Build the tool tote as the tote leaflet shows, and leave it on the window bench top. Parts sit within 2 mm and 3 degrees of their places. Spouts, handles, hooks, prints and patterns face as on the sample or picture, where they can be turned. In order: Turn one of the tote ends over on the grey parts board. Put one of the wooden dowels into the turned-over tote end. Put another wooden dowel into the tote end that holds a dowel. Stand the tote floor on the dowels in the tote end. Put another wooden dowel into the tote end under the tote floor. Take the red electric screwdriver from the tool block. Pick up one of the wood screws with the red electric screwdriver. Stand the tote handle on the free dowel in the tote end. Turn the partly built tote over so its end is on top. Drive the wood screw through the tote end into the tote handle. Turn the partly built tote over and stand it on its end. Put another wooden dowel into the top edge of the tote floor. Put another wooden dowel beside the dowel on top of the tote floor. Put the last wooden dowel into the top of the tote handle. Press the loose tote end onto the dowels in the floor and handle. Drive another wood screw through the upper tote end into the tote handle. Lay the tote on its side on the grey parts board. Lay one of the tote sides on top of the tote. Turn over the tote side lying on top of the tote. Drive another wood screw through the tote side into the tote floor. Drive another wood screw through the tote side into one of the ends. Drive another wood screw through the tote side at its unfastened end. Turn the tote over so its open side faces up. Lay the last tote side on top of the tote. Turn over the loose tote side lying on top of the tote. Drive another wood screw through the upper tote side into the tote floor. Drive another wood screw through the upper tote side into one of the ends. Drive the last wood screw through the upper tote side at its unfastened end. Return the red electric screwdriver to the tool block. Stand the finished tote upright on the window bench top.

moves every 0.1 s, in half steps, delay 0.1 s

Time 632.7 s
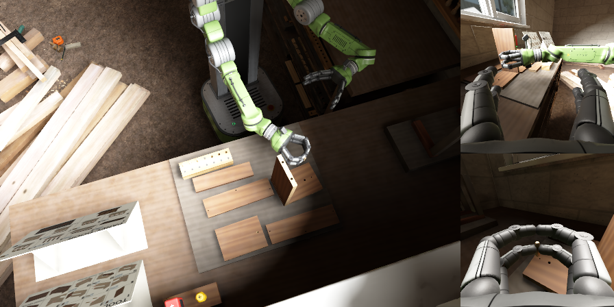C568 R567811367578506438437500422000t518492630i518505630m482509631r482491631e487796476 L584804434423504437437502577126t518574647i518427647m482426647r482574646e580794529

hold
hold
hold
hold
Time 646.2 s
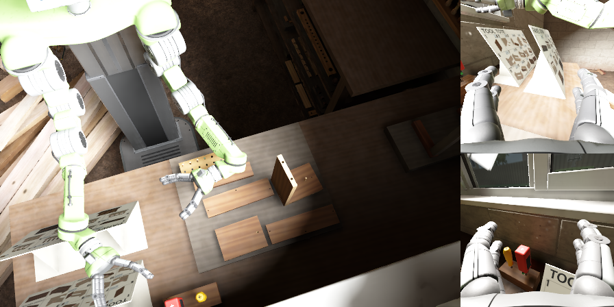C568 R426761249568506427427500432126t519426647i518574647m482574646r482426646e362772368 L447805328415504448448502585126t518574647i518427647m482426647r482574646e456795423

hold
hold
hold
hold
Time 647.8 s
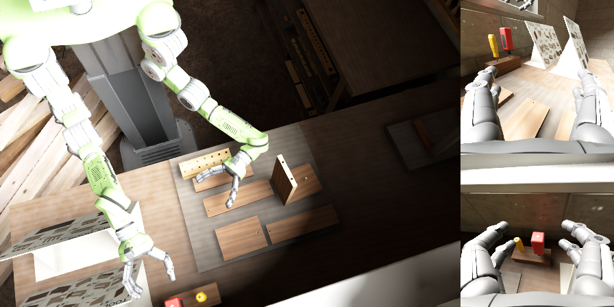C568 R444767256538542418409504460083t519447647i518547647m482545647r482454647e377762368 L483816337436503423423502564126t518574647i518426647m482426647r482574646e461797428

R522590512470536497500t500509500i500495500m500495500r500505500 L546514515500486498500
R518598512470524493500t500509500i500495500m500496500r500504500 L532510511500490500500
R512600510478514494500t500509500i500496500r500502500 L520506506500492500500
R508594508484506498500t500499500i500497500m500497500r500503500 L512502504
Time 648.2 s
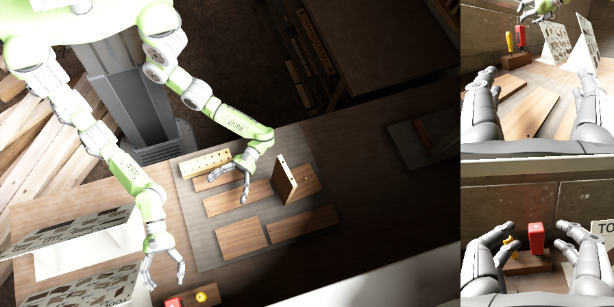C568 R448783258519526405402501480067t519457647i518539647m482538647r482462647e384776373 L493819340442504418418502558126t518574647i518427647m482426647r482574646e464798429

R502576506490502500500t500503500i500491499m500492499r500509499 L504500504
R500560506494502500500i500499500m500499500r500501500 L500498502
R498546506i500497499m500497499r500503499
R498540506t500503499i500503500m500504500r500496500
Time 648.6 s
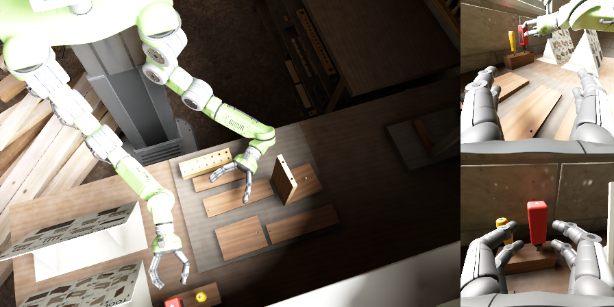C568 R450799259516518403401500484056t519461647i518533647m482532646r482468646e385786375 L495820340444504417417502556126t518574647i518427647m482426647r482574646e464798429

R496528504498500500500t500502500m500503500
R496516502
R496508500
hold
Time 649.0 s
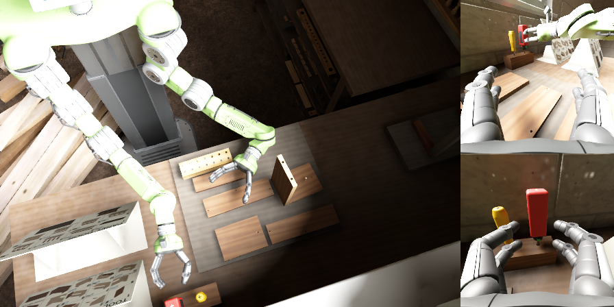C568 R450806259516517403401500484055t519464647i518535646m482535646r482464646e385790375 L495820340444504417417502556126t518574647i518427647m482426647r482574646e464798429

R498498502
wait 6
R496498500
L496498500
hold
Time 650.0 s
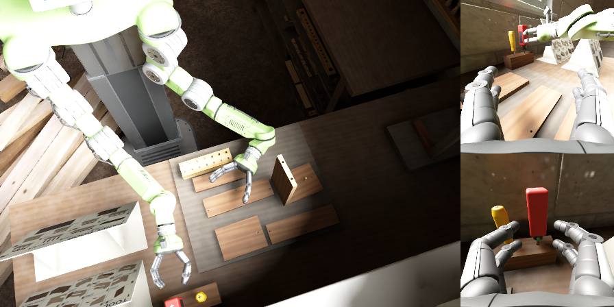C568 R450806259516517403401500484056t519464647i518535646m482536646r482464646e385790375 L495820340444504417417502556126t518574647i518427647m482426647r482574646e464798429

hold
L498498502
Re504508496
R498498494
R500498486500502500500e510504486 Le502498498
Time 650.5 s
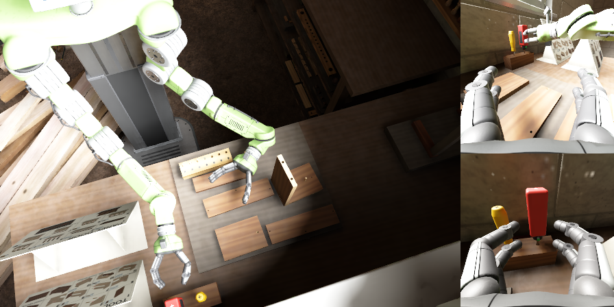C568 R450806259516517403401500484056t519464647i518535646m482536646r482464646e385790375 L494820340444504417417502556126t518574647i518427647m482426647r482574646e464798429

R504500474
R507500464500502500500
R507498458
R505498460
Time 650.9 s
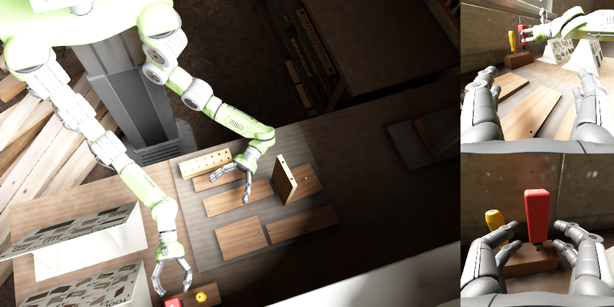C568 R451806252514517403401500486056t519464647i518535646m482536646r482464646e388790370 L494820340444504417417502556126t518574647i518427647m482426647r482574646e464798429

R503498464
R503498468
R502496478
R498496486
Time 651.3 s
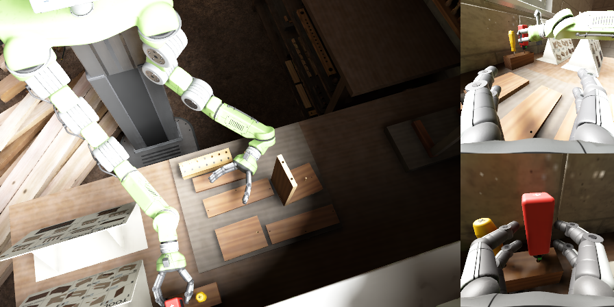C568 R452806245514517402401500486056t519464647i518535646m482536646r482464646e392788364 L494820340444504417417502556126t518574647i518427647m482426647r482574646e464798429

R496498494
hold
hold
Rt500503500i500497500m500497500r500503500e502506498
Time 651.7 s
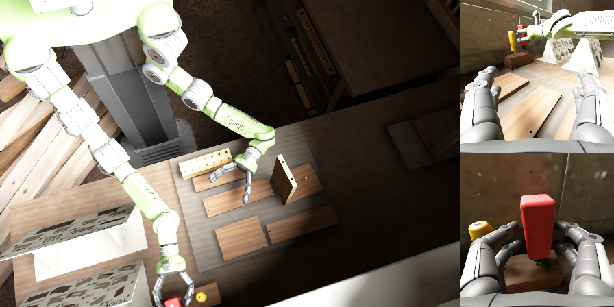C568 R452806243514517403401500485056t519464647i518535646m482536646r482464646e393788362 L494820340444504417417502556126t518574647i518427647m482426647r482574646e464798429

Rt500505500i500495500m500495500r500505500
Rt500505500
R498496502t500506500i500495500m500495500r500505500
Rt500506500i500495500m500495500r500505500
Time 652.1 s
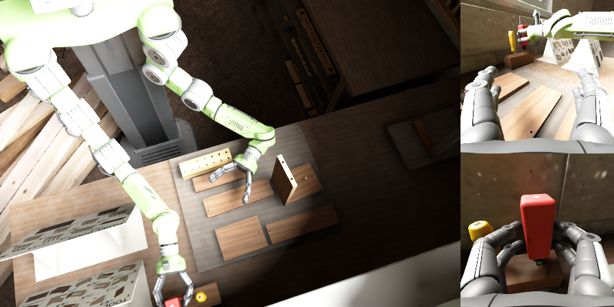C568 R452806243514517403401500485047t519468647i518531647m482532646r482468646e393789362 L495820340444504417417502556126t518574647i518427647m482426647r482574646e464799429

Rt500506500i500495500m500495500r500505500
Rt500503500i500495500m500495500r500505500
Rt500500499i500501500m500501500r500505500
Rt500503499i500498500m500498500r500501500
Rt500519494i500476492m500476492r500522492
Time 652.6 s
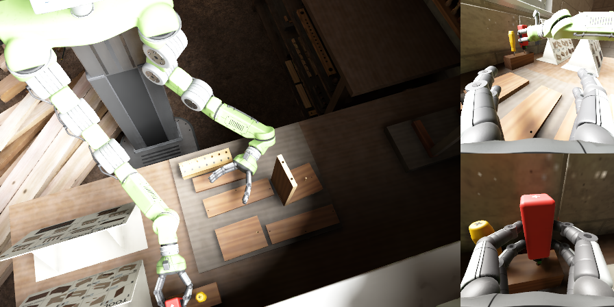C568 R452806243514517403401500485040t519472647i518528647m482529647r482473647e393789362 L494820340444504417417502556126t518574647i518427647m482426647r482574646e464799429

Rt500533486i500456478m500456479r500542479
Rt500541477i500446464m500446465r500553465
R498496502i500447466m500447467r500552466
R498488502t500540478
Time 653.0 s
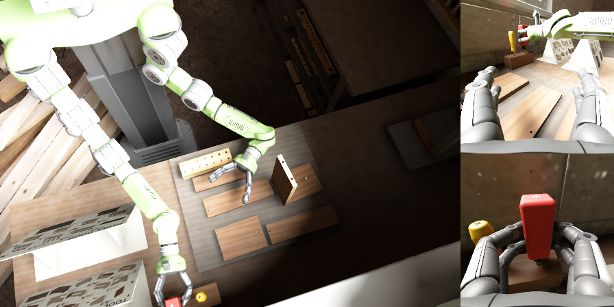C568 R452806243514517403401500485035t519475646i518526646m482527646r482476646e393789362 L495820340444504417417502556126t518574647i518427647m482426647r482574646e464799429

R498478502
R496460502
R496446502
R496436502
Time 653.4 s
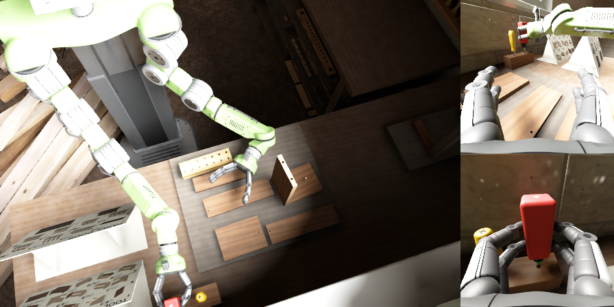C568 R452802243514517403401500485035t519475646i518526646m482527646r482476646e392788362 L495820340444504417417502556126t518574647i518427647m482426647r482574646e464799429

R498436502
R498438502
R498444502
R496456502
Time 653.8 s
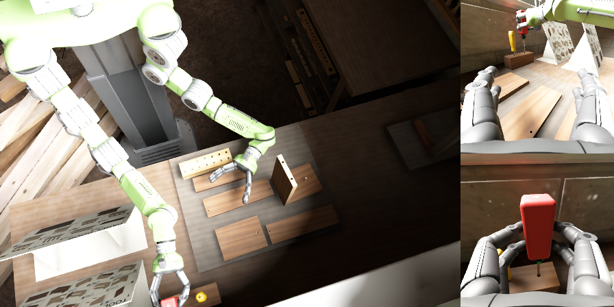C568 R453789243514518403401500485035t519475646i518526646m482527646r482476646e393785362 L495820340444504417417502556126t518574647i518427647m482426647r482574646e464799429

R496470502
R496484502
hold
hold
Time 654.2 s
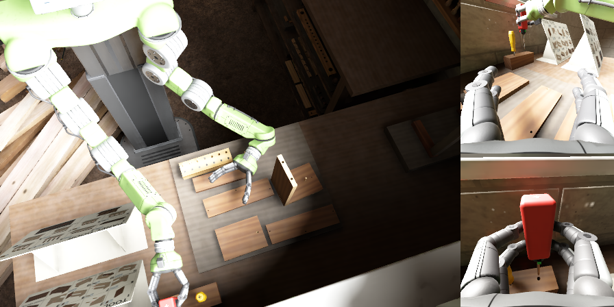C568 R452785243514518403401500485035t519475646i518526646m482527646r482476646e393783362 L495820340444504417417502556126t518574647i518427647m482426647r482574646e464799429

R500494520500494500500
R503490540500486500500
R509484572500474500500
R512478596498464498500e451548557
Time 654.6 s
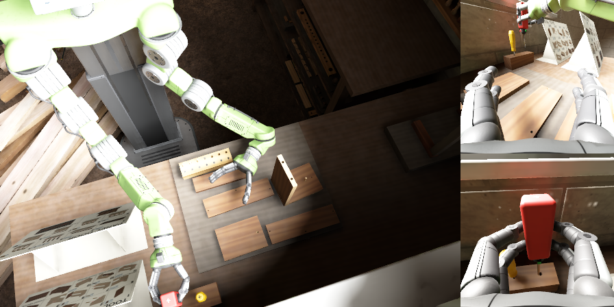C568 R454784248521518404402500479035t519475646i518526646m482527646r482476646e391786365 L495820340444504417417502556126t518574647i518427647m482426647r482574646e464799429

R514478614498456498500e445548563
R514480618498452500500e443542559
R516484620498450500500
R514490620500448500500
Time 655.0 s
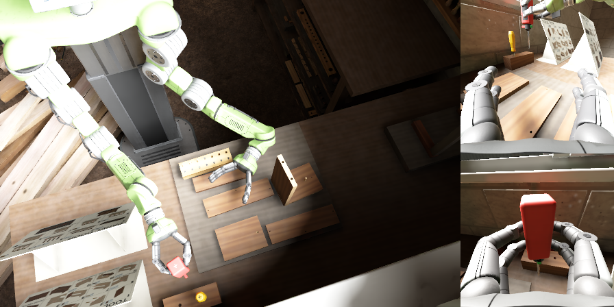C568 R458780272550517415414500449035t519475646i518526646m482527646r482476646e380795378 L494820340444504417417502556126t518574647i518427647m482426647r482574646e464798429

R514492618500446500500
R512494620500446500500
R510498620500446498500
R510500622500446498500
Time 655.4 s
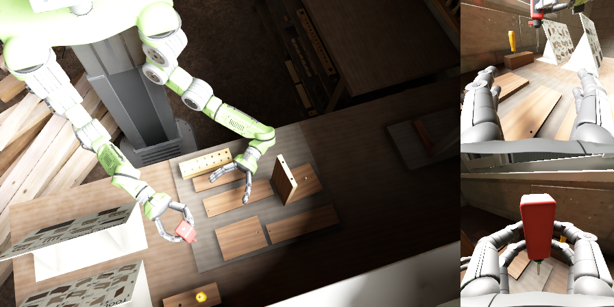C568 R462779298578518440439500421035t519475646i518526646m482527646r482476646e369800388 L494820340444504417417502556126t518574647i518427647m482426647r482574646e464798429

R510502620498448500500
R510504620500448500500
R508508620500448500500
R508508622500448498500
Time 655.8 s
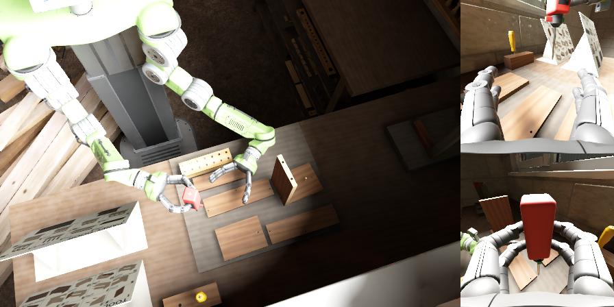C568 R465780324594518472471499404035t519475646i518526646m482527646r482476646e363803395 L494820340444504417417502556126t518574647i518427647m482426647r482574646e464798429

R510510622500448498500
R510510620500450500500
R508510618500452500500
R508508616502456500500
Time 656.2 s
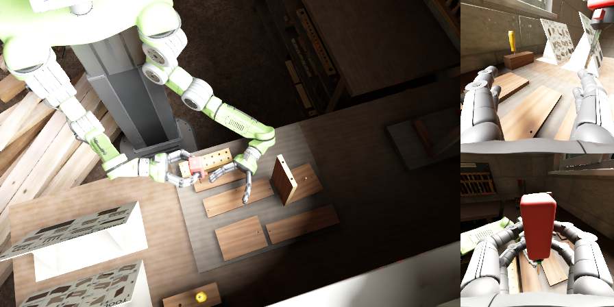C568 R467782350598517506506499400035t519475646i518526646m482527646r482476646e360804399 L494820340444504417417502556126t518574647i518427647m482426647r482574646e464798429

R508508602502462500500
R506508586500468500500
R505506566500474500500
R503504548500482500500
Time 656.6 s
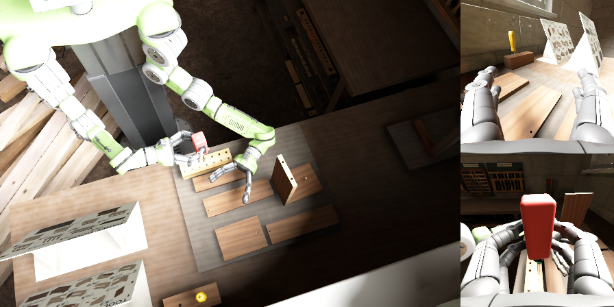C568 R469784370594517530531499405035t519475646i518526646m482527646r482476646e360805401 L495820340444504417417502556126t518574647i518427647m482426647r482574646e464798429

R501502532502488500500
R498500520502492500500
R498498512500496500500
hold
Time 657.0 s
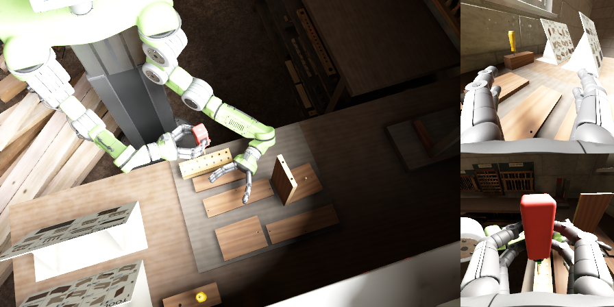C568 R470785376591517537538500407035t519475646i518526646m482527646r482476646e361805401 L495820340444504417417502556126t518574647i518427647m482426647r482574646e464798429

hold
hold
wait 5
R496502500e496488504 Le502486500
R494510500
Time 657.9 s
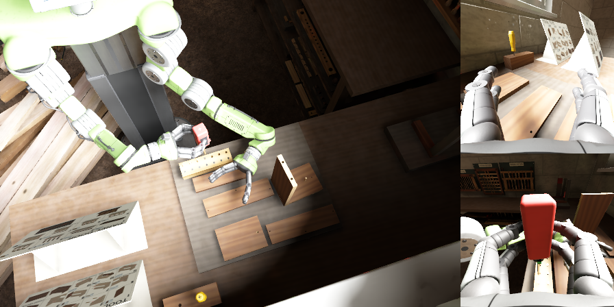C568 R470785377591517538538499408035t519475646i518526646m482527646r482476646e361805401 L495820340444504417417502556126t518574647i518427647m482426647r482574646e464798429

R492518500
R490526500
R492522500
R494522502
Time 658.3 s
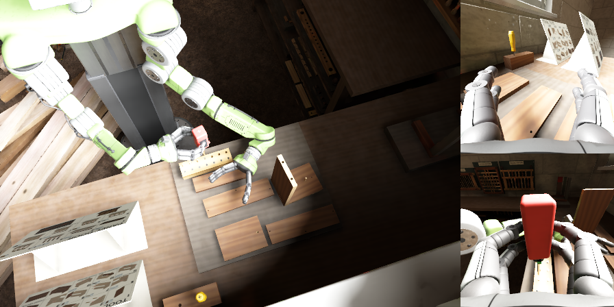C568 R469790376591517538538499408035t519475646i518526646m482527646r482476646e359804402 L495820340444504417417502556126t518574647i518427647m482426647r482574646e465796429

R496516502
R496512502
R496510500
R496510500
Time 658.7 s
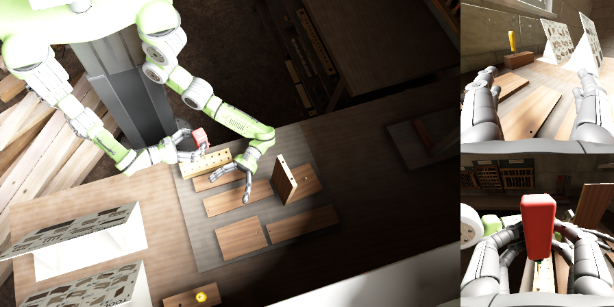C568 R469793376591517538538499408035t519475646i518526646m482527646r482476646e358805403 L495820340444504417417502556126t518574647i518427647m482426647r482574646e465796429

R498508502
R498508502
hold
hold
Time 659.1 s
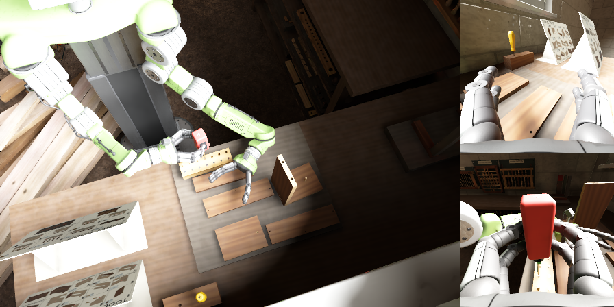C568 R468794376591517538538499408035t519475646i518526646m482527646r482476646e358806404 L494820340444504417417502556126t518574647i518427647m482426647r482574646e465796429

hold
R498498502
R498488502
R498472502
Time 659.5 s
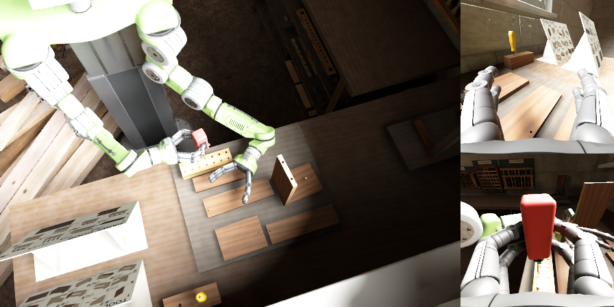C568 R468794376591517538538499408035t519475646i518526646m482527646r482476646e358805403 L494820340444504417417502556126t518574647i518427647m482426647r482574646e465796429

R496456502
R496452502
R496452502
R498462502
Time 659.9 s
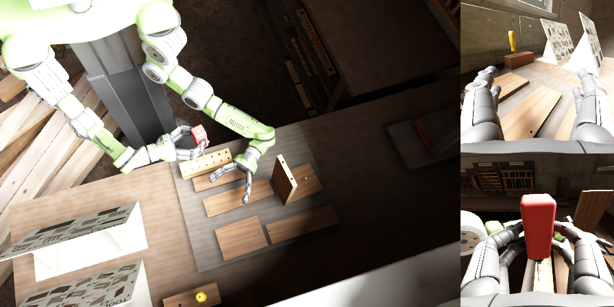C568 R468787376591517538538500408035t519475646i518526646m482527646r482476646e359804402 L495820340444504417417502556126t518574647i518427647m482426647r482574646e465796429

R498474502
R498488502
hold
R496496500
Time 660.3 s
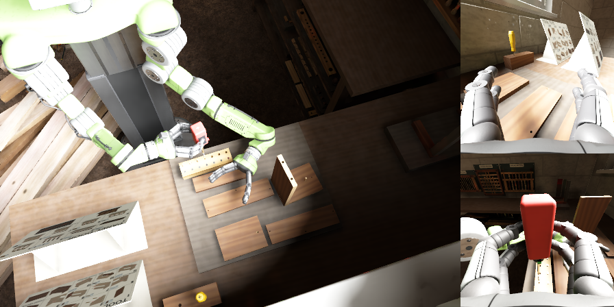C568 R469782376591517538538499408035t519475646i518526646m482527646r482476646e360802401 L495820340444504417417502556126t518574647i518427647m482426647r482574646e465796429

hold
hold
hold
R498496502 L498496502
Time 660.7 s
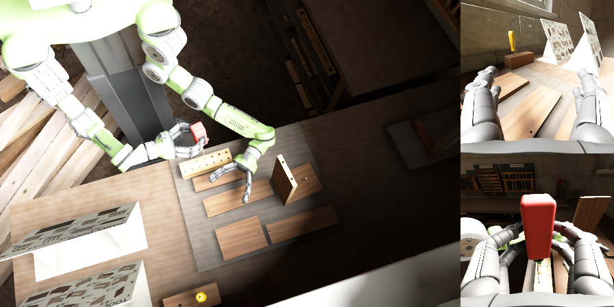C568 R468782376591517538538499408035t519475646i518526646m482527646r482476646e360802401 L494820340444504417417502556126t518574647i518427647m482426647r482574646e465796429

R498486502e500488500 L498486502e498490502
R496472502e500474500 L498472502e498474502
R496458502e502464498 L496458502e498462500
R496448502e504460496 L496450502e496460502
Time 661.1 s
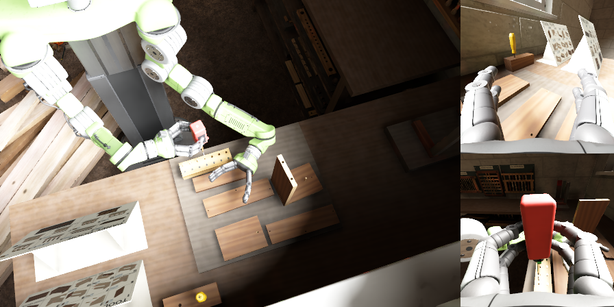C568 R468778376591517538538499408035t519475646i518526646m482527646r482476646e360800401 L495816340444504417417502556126t518574647i518427647m482426647r482574646e465794429

R498450502e504460496 L496452502e498460502
R498456502e502460498 L498456500e500460500
R498462502e500462500 L498462500e500462500
R496460502e500462500 L498460502e500462500
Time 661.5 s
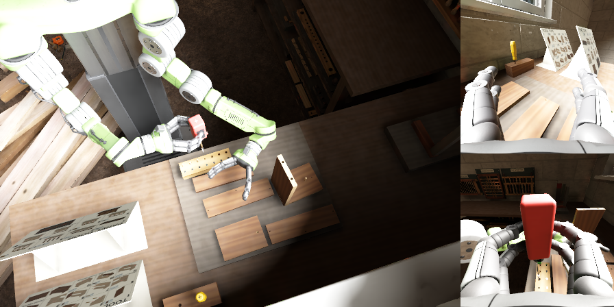C568 R469769376591517538538499408035t519475646i518526646m482527646r482476646e361791401 L494807340444504417417502556126t518574647i518427647m482426647r482574646e464785429

R496460502e500462500 L498460502e500462500
R496460502e500462500 L498460502e500462500
R496460502e500462498 L496462502e500462500
R496460502e502462498 L496460502e498462500
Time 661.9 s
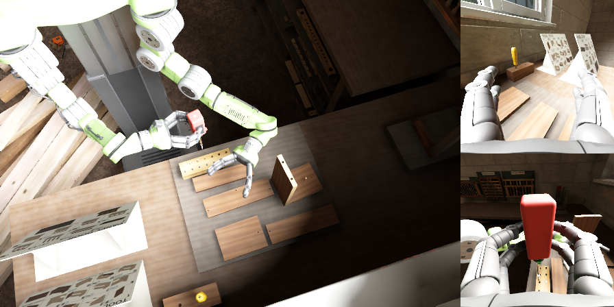C568 R468760376591517538538499408035t519475646i518526646m482527646r482476646e361783401 L494798340444504417417502556126t518574647i518427647m482426647r482574646e464777429

R498462500e500462498 L498462500e500462500
R498462500e500462498 L498462500e500462500
R496460502e500462500 L498462502e500462500
R496460502e500462500 L498462502e498462500
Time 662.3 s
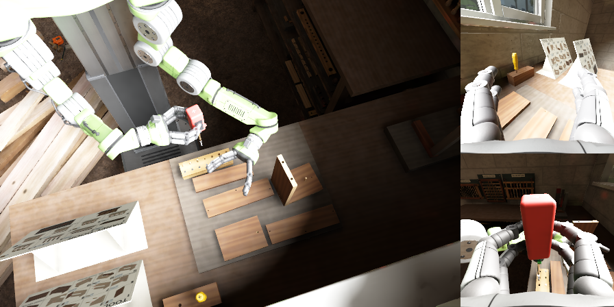C568 R469752376591517538538499408035t519475646i518526646m482527646r482476646e361775401 L494790340444504417417502556126t518574647i518427647m482426647r482574646e464769429

R496462502e500462500 L498464502e500464500
R496470502e498466502 L496470502e500466500
R496484502e498478502 L496482502e500476500
hold
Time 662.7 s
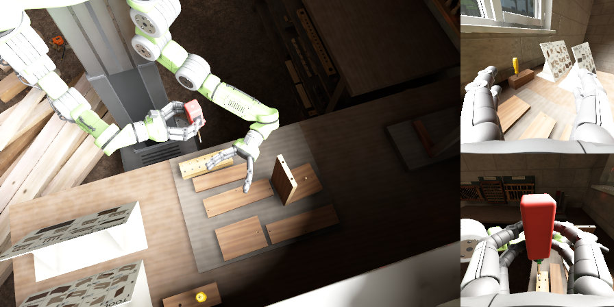C568 R468746376591517538538499408035t519475646i518526646m482527646r482476646e360768401 L495784340444504417417502556126t518574647i518427647m482426647r482574646e464762429

hold
hold
R498496502
L498498502t500499500i500501500m500501500r500498500
R488494496500502500500 L498500506504502496500t500493500i500506500m500507500r500493500
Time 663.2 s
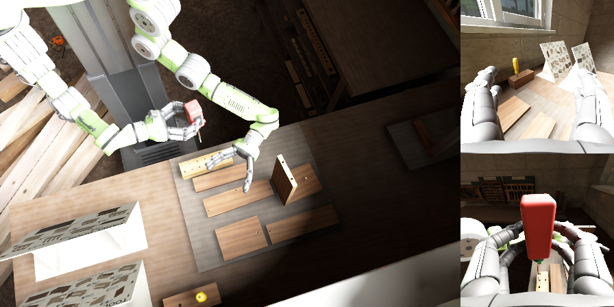C568 R469746376591517538538499408035t519475646i518526646m482527646r482476646e360767401 L494784340444504417417502556126t518574647i518427647m482426647r482574646e465761429

R476490486500508500500 L500504510512504490500t500488500i500511500m500512500r500488500
R457484471500514500500 L504510518522510480500t500489500i500510500m500511500r500488500
R439476457500520498500 L506516526531516471500t500491499i500510499m500510499r500489500
R431474449500524498500 L511522530539520465500t500494499i500510499m500510499r500488500
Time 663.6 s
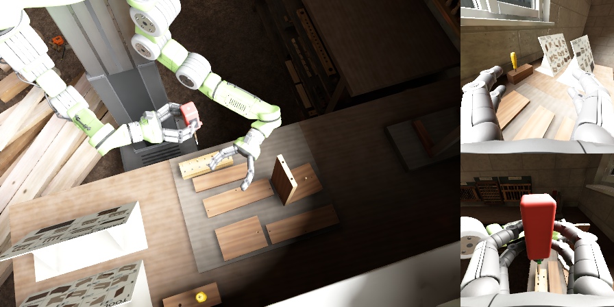C568 R464744373593517533533500406035t519475646i518526646m482527646r482476646e358767403 L495786342442515420419503559111t518563647i518437647m482437647r482563647e465759429

R431474449500526500500 L513526530543522461500t500495500i500510500m500511500r500488500
R441478455500522500500 L517530530543522457500t500495500i500511500m500512500r500488500
R455482465500516500500 L517536530541522455500t500493500i500511500m500506500r500495500
R470488477500510500500 L519542530539524455500t500492500i500504500m500505500r500495500
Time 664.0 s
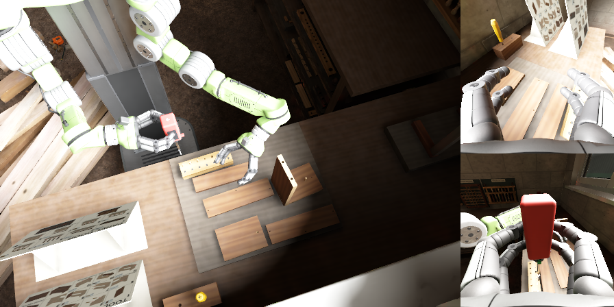C568 R452740363597517518518500402035t519475646i518526646m482527646r482476646e352766407 L498792348440547436429505570094t518557647i518447647m482448647r482551647e469754426

R482492490500506500500 L521548532539524455500t500491500i500504500m500504500r500497500
R490494496 L523554532537524453500t500502500i500503500r500497500
L521564532535524451500t500490500i500523497m500522498r500479498
L519570532531524451500t500499500i500501500m500501500r500499500
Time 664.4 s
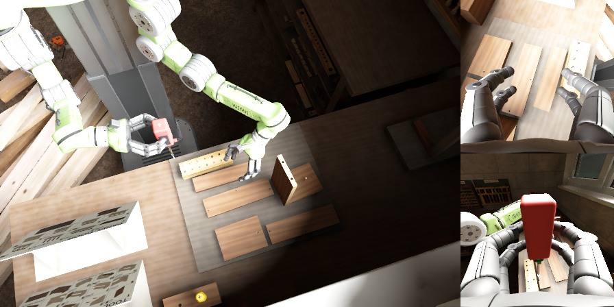C568 R447738358598517511512500401035t519475646i518526646m482527646r482476646e351766408 L504804356455583467446504584077t518547647i518455647m482455647r482544647e469754422

L519576532529524453500t500496500i500497500
L515572530523522458500
L512564524519518464500t500499500
L508554518512512472500
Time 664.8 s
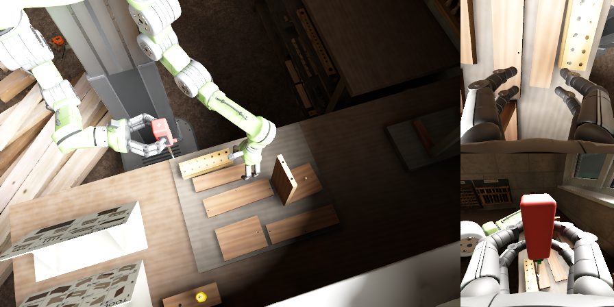C568 R447738358598517511512500401035t519475646i518526646m482527646r482476646e351766408 L509820363482598491462501593070t518544647i518458647m482458647r482542647e464762421

L506542514508510478500
L504528512504508484500
L502518508502504490500
L500508504
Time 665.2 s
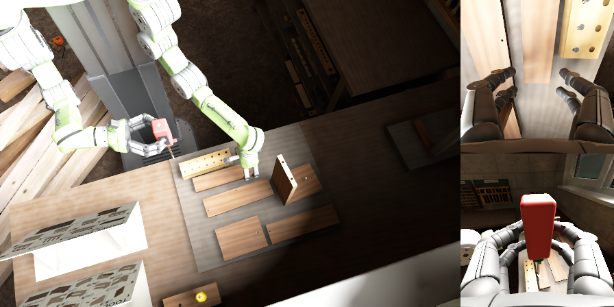C568 R447738358598517511512500401035t519475646i518526646m482527646r482476646e351766408 L511830366498600499470500595071t518544647i518457647m482457647r482543647e460767423

L498502502502500498500
hold
hold
hold
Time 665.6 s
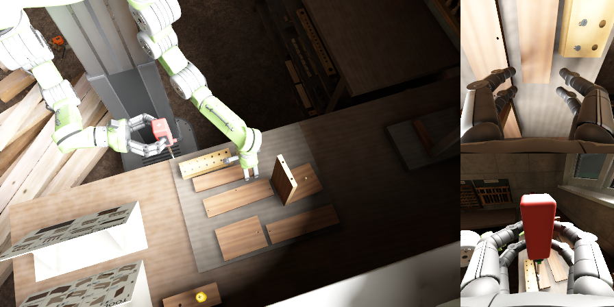C568 R447738358598517511512500401035t519475646i518526646m482527646r482476646e351766408 L512831367500600501471499596071t518544647i518457647m482457647r482543647e459767423

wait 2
L498504502498500500500
L498512500
L496520500
L496526500
